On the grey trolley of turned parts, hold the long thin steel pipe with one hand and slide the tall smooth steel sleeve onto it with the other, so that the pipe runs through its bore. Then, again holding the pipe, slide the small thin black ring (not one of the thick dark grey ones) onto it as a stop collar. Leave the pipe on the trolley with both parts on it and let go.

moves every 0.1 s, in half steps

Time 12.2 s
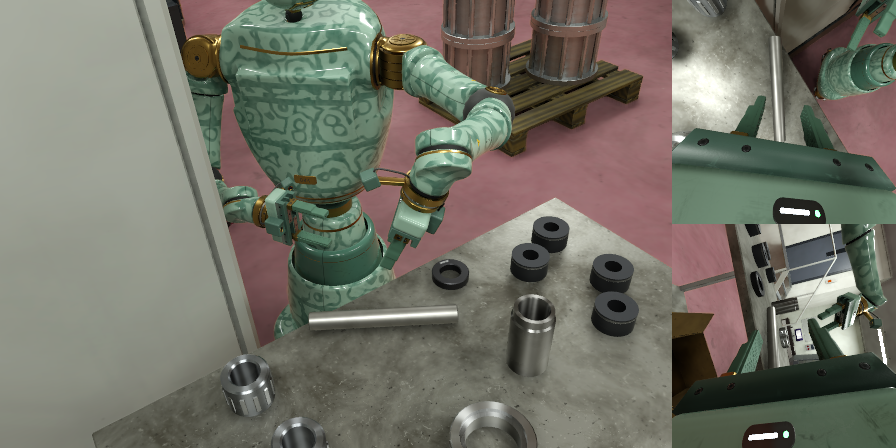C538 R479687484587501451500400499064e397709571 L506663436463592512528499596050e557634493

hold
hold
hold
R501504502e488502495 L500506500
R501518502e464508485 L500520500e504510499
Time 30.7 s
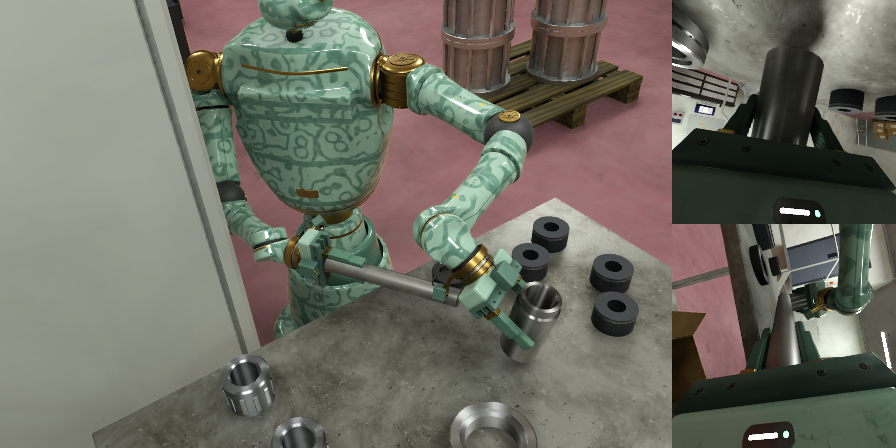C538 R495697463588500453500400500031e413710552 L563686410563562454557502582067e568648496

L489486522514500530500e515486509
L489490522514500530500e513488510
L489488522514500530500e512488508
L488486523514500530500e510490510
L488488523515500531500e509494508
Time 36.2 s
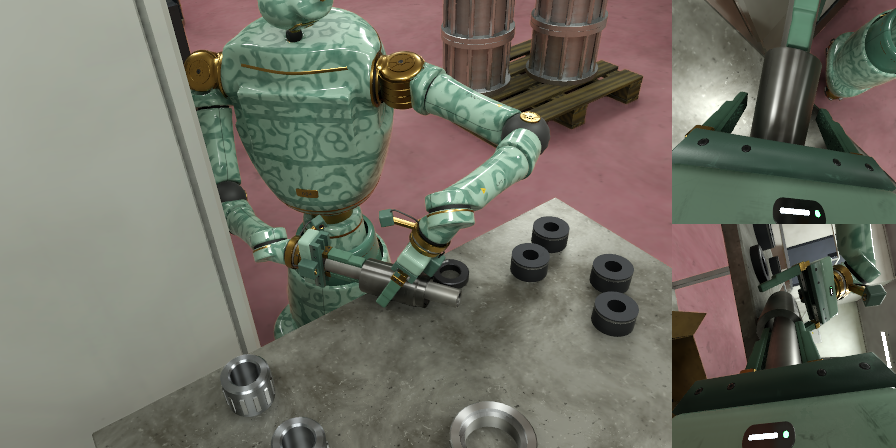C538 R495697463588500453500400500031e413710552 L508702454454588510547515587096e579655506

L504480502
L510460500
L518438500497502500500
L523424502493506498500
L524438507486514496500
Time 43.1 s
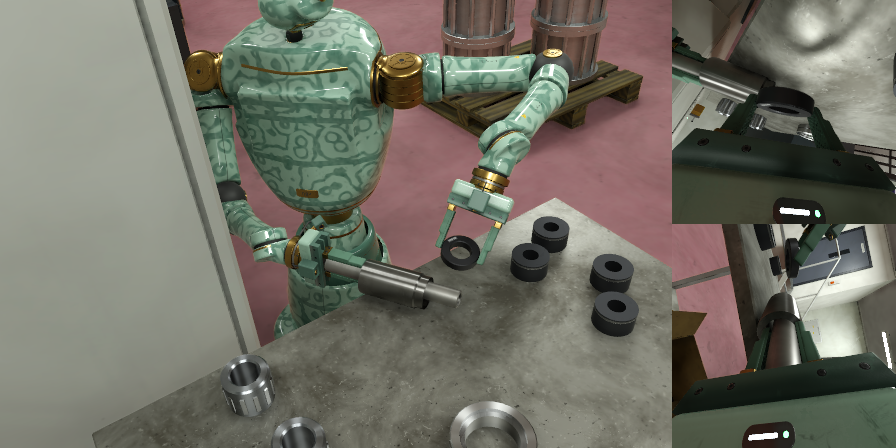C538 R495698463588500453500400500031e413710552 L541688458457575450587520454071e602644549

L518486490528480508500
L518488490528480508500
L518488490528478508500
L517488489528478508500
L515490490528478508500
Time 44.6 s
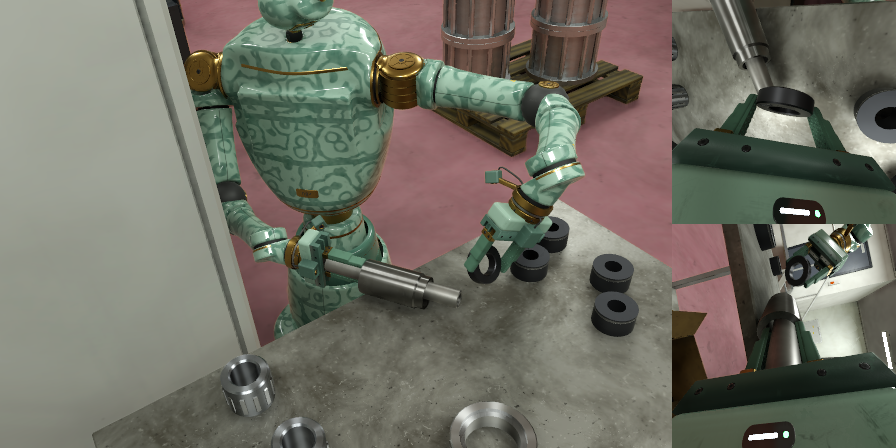C538 R495698463588500453500400500031e413710552 L549686446453588492581546537071e592648521

L497502484528480508500e475498463
L496504483528478508500
L493504482528478508500
L493506482528478508500
L493506482528480508500
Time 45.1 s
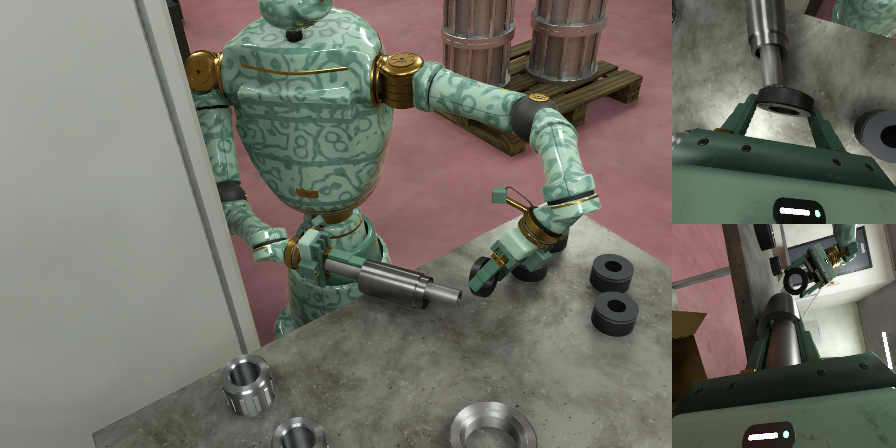C538 R495698463588500453500400500031e413710552 L548689440446584506567538564071e584648510

L493506482528480508500
L493504482528478508500
L495502481526478507500
L491508486524482507500
L486520493519486505500
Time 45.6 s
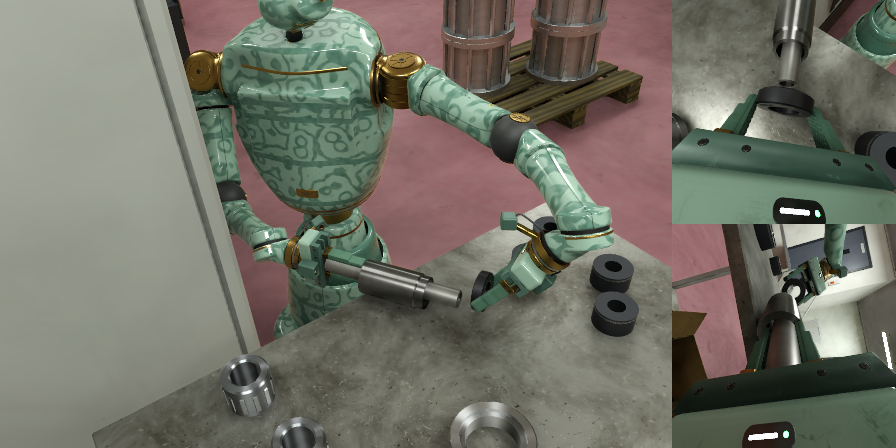C538 R495698463588500453500400500031e413710552 L546692435437576516549522584071e572652499

L486526501511492504500
L484524508e500528503
L488516510
L495504507500500500500
hold
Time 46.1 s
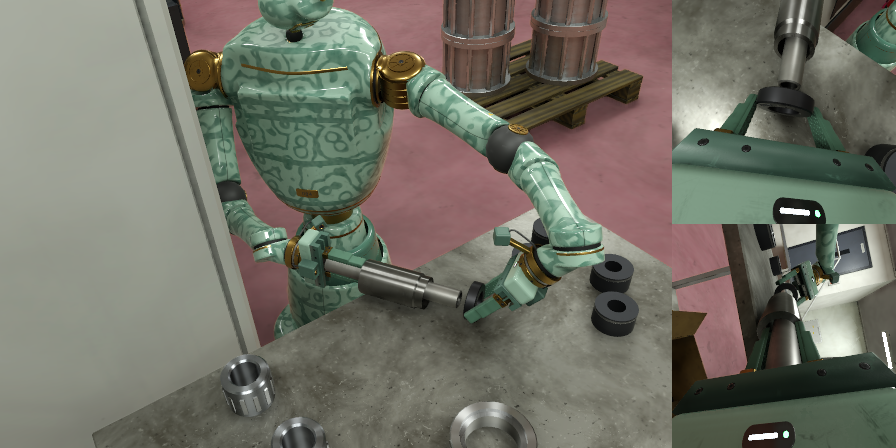C538 R495698463588500453500400500031e413710552 L543698435436575518546520586071e570657498

hold
L491500508
L482504512
L480502514e513516515
L480496514e510516512
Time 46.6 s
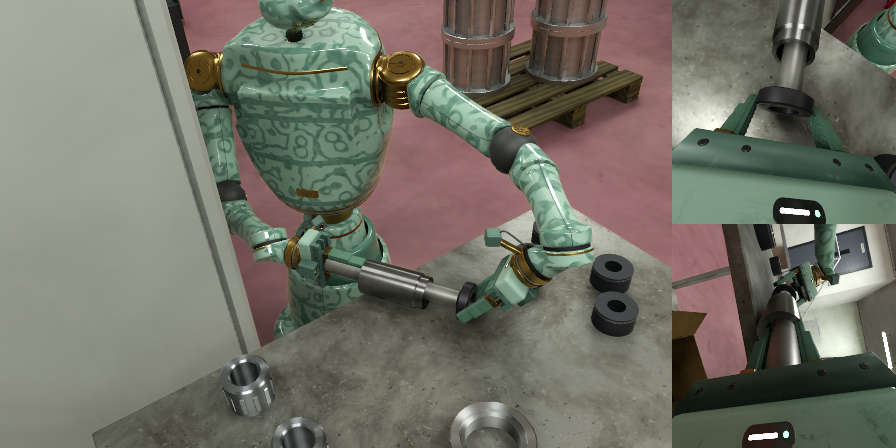C538 R495698463588500453500400500031e413710552 L539699437436575517546520586071e572659500

L483494514
L481494515
L472494520
L463494525
L459494526
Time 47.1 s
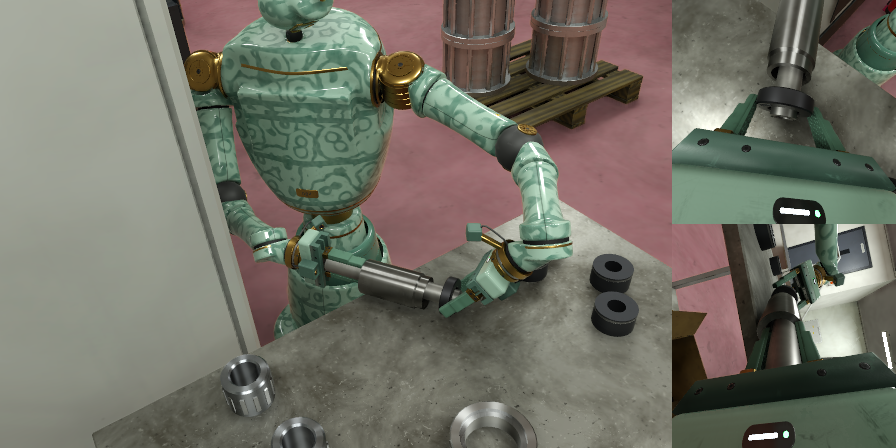C538 R495698463588500453500400500031e413710552 L532699441436575517546520586071e576661504

L459494526
L467496522
L476498518
L488498510
hold
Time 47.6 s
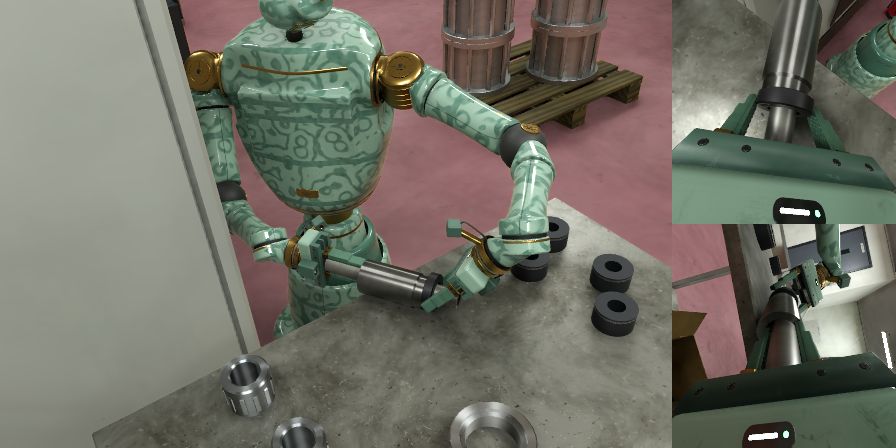C538 R495698463588500453500400500031e413710552 L525700445436575517546520587071e578662507

hold
L497498505500502500519
hold
L501498504500500500500
hold
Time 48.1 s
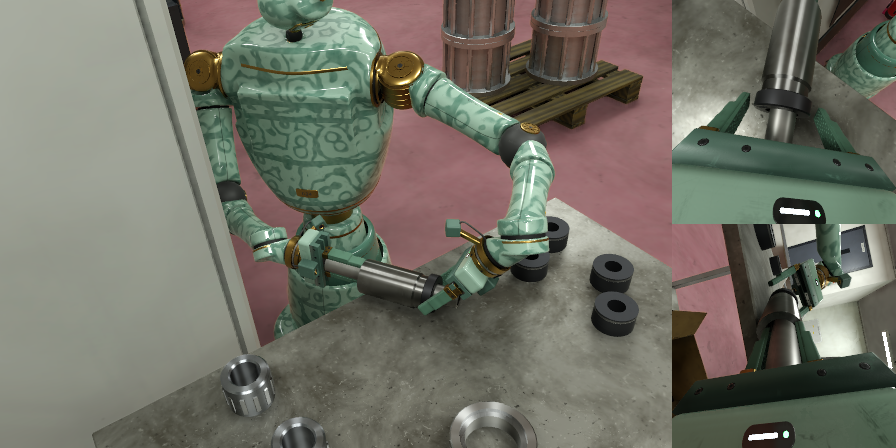C538 R495698463588500453500400499031e413710552 L525700445436575517546520586090e578662506

hold
hold
R501490504 L494488505
R501492504 L485474510500500497500
R499496506 L477474516501500489500
R499500506 L471488521501498476500
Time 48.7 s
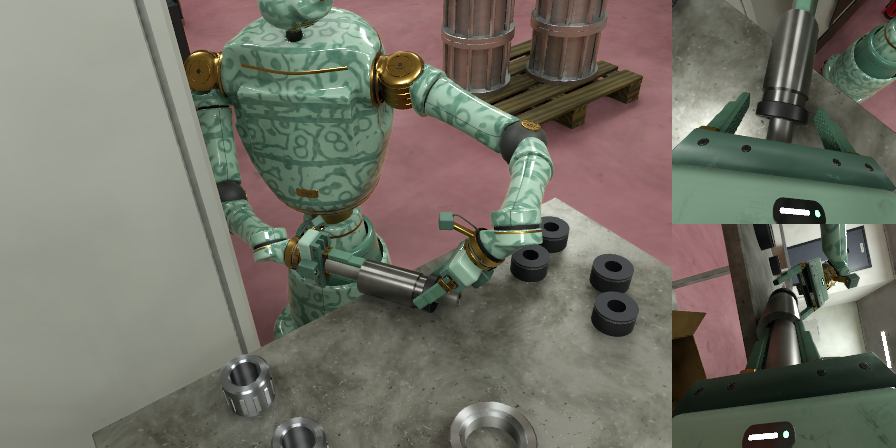C538 R495698463588500452500400500031e413710552 L522696446438577517547518587090e579660506

R501502504 L465502524500498469500
R501500504496498495500 L465510524499498464500
R500500503 L467514522500498466500
R500500503 L464516522500498469500
R500502503 L468518521499498477500
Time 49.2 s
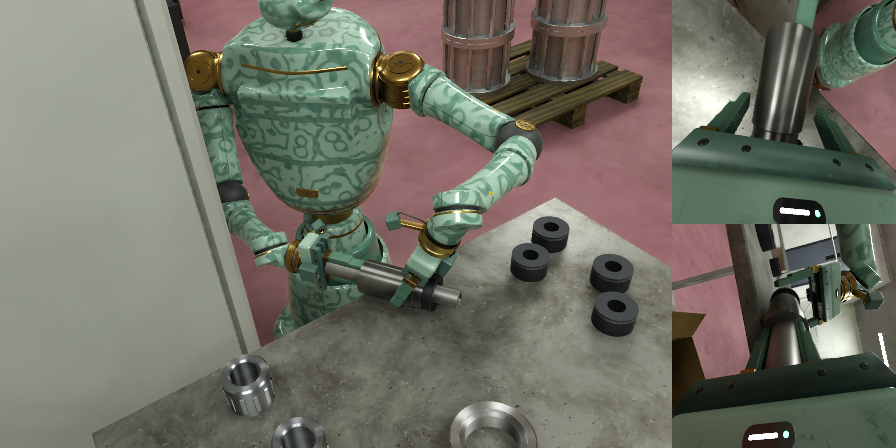C538 R495699463588498453499400501031e415710553 L514699452462591517548504588090e574658502

R500502503 L471520519501498489500
R500502503 L480516514
hold
R500500503500500500500
L500498503
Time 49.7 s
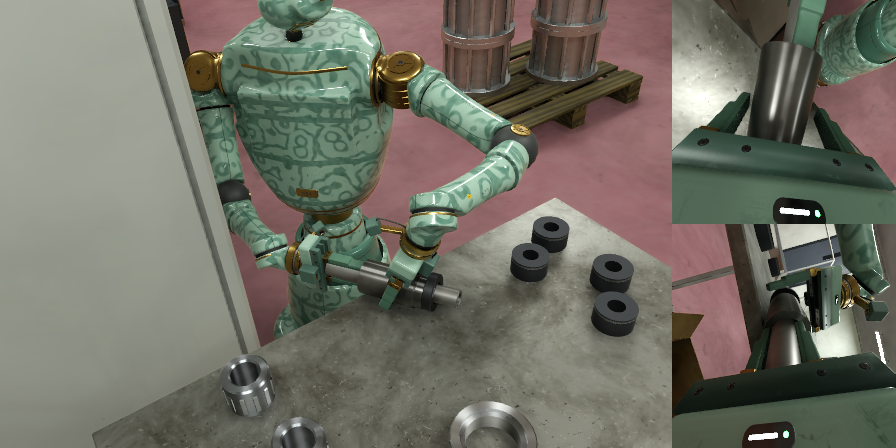C538 R495700463588496453497400502031e415711553 L509703454469594517547500588090e573659501

R500500503500500500500
hold
hold
hold
R501498502500500500527 L497498497500500500460
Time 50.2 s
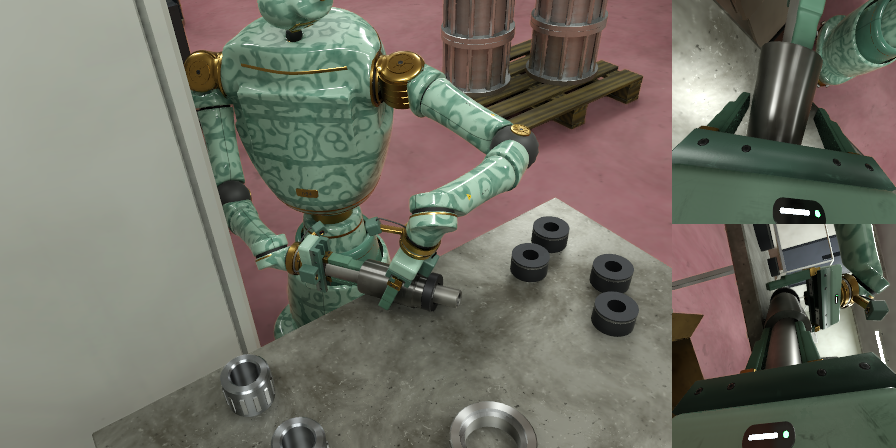C538 R495700463588496453496400502033e416711554 L508703455469594517547500588088e573659501

L496498493500500500460
L498498494500500500460
R498500501 L497500497500500500490
R489500515 L499500498498500501490
R477500529 L500498497498500501490
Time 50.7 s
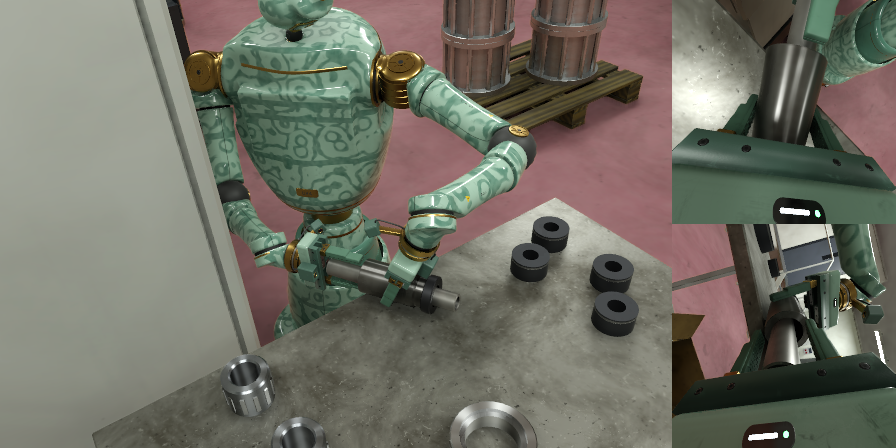C538 R494700466588496453496400502058e414712555 L508703454469594517547499588067e571659500

R465500542 L502498490498496501500
R458500547 L506496482497492500500
R465500542 L508496475497488500500
R477498532 L509496470497486500500
R490498516 L507496468497484500500
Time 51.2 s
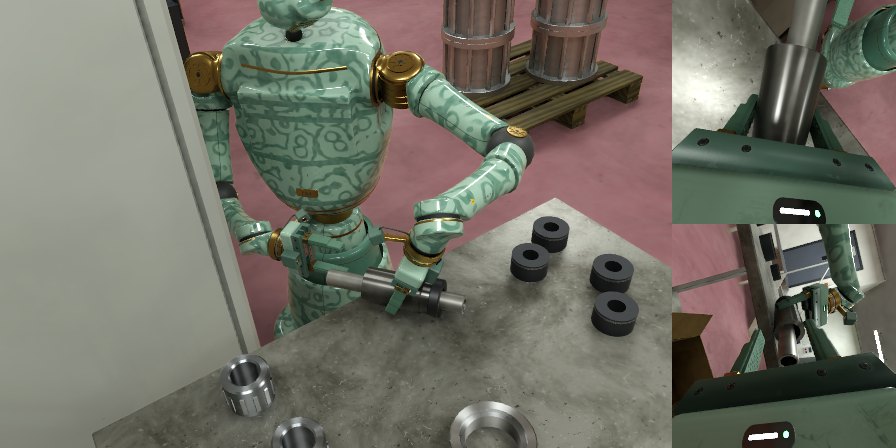C538 R485700476588496453496400502058e405717564 L510703448468594514539499592067e570659499

R497500505 L507496468497484500500
L507496468497484500500
L507496468499484498500
L506496469499484498500
L507496471497486500500
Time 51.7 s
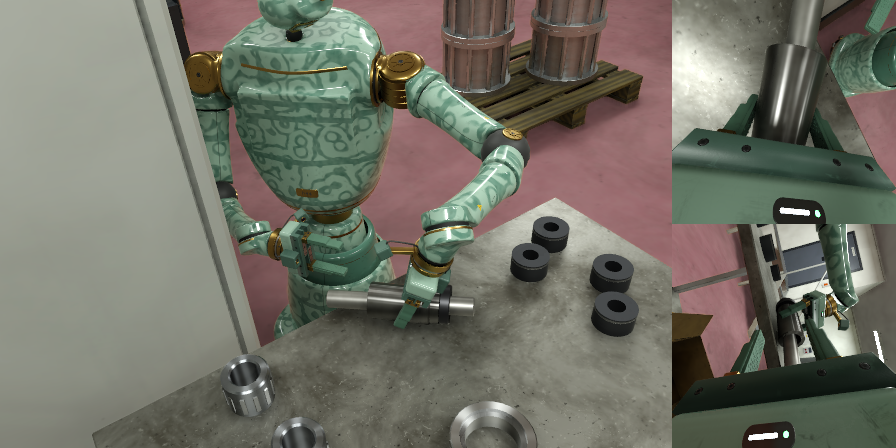C538 R485700476588496453496400502058e404717564 L511703440466594509524499597067e568659497

L507496471497486500500
L506496472499486498500
L505498478499488498500
L507500486497492500500
hold
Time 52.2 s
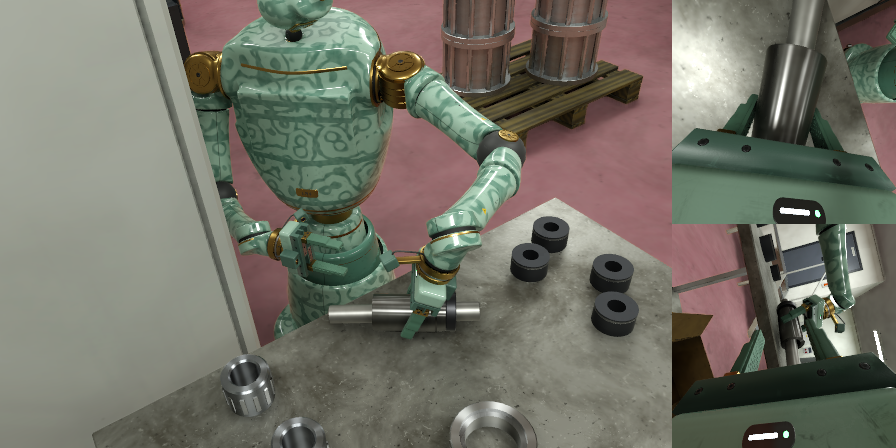C538 R485700476588496453496400502058e404717564 L512703434465594505514500599067e565659496

L504500499
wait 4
R502498499
hold
hold
hold
L504500499499500498525
hold
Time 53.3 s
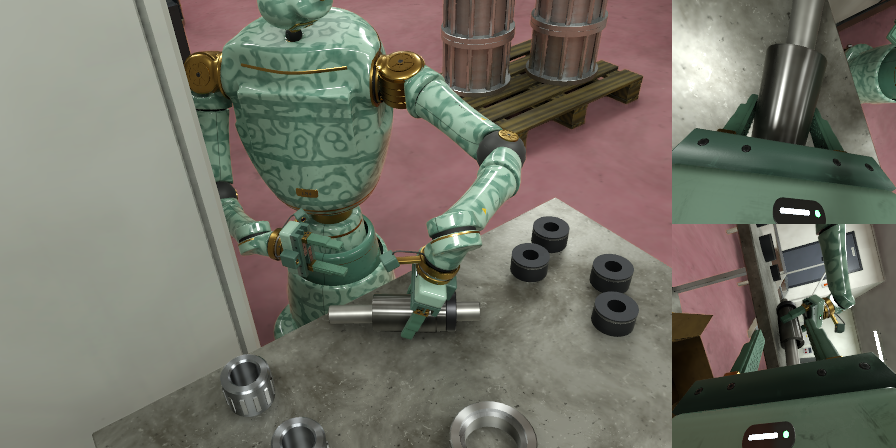C538 R485700476588496453496400502058e404717564 L513703434465594505514500599077e565659496

hold
R501500502
hold
hold
L501492502
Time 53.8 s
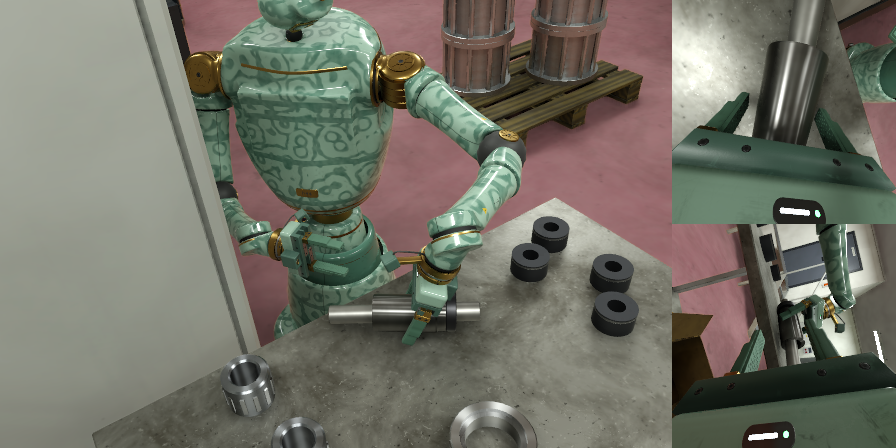C538 R485700476588496453496400502058e405717564 L513703434466594505514500599092e566659496

L503480500
L507462499
L510444500
L513428503
L514418507
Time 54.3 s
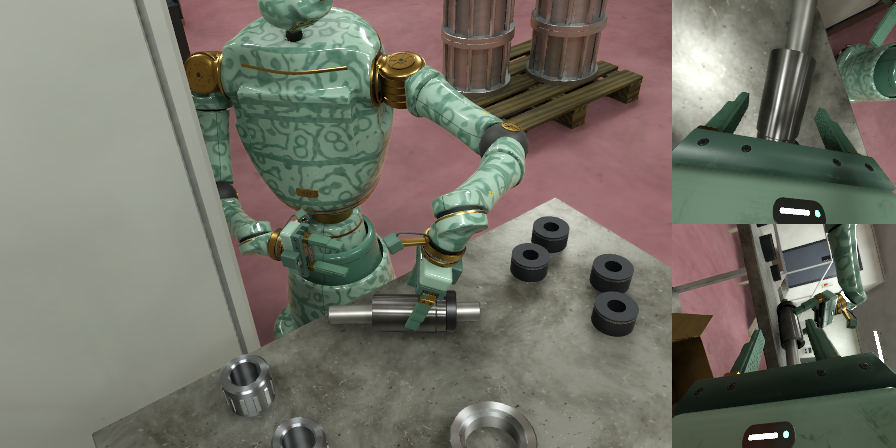C538 R485700476588496453496400502058e405717564 L515691434466594505514500599092e566653495

L513420510
L513428510
L512444508
L508460506
L504478505
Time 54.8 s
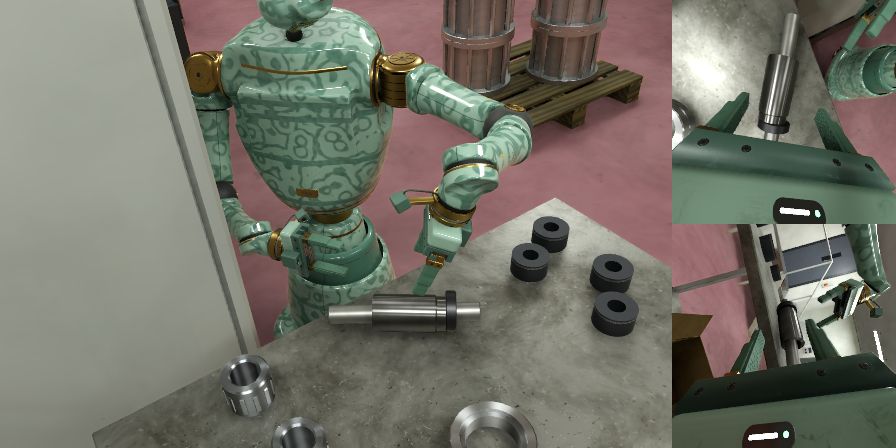C538 R485700476588496453496400502058e405717564 L518674436465594505514500599092e568645496

L501490502
hold
hold
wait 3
L500502500
hold
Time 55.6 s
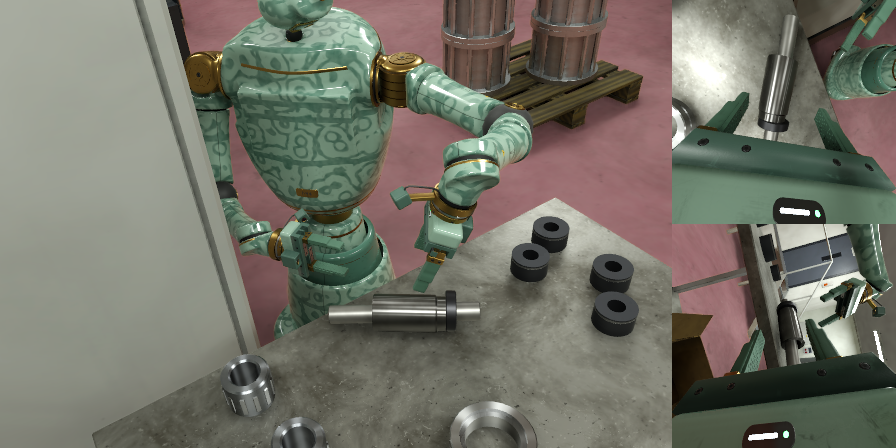C538 R485700476588496453496400502058e405717564 L519673436466594505514500599092e567644496

hold
hold
hold
hold
hold
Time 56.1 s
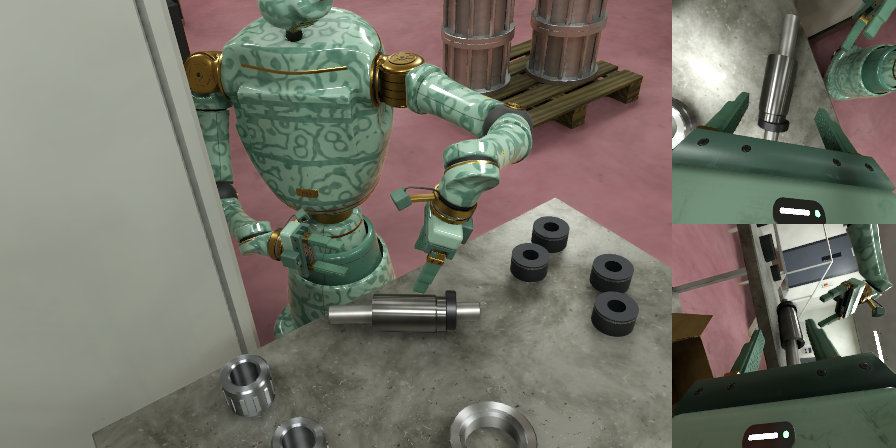C538 R485700476588496453496400502058e405717564 L519673436466594505514500599092e567645496

hold
hold
hold
hold
hold
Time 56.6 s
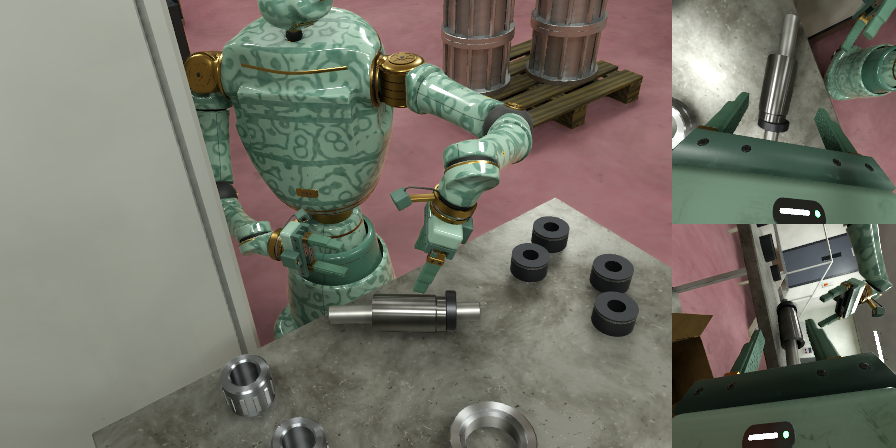C538 R485700476588496453496400502058e405717564 L519673436466594505514500599092e567645496

done
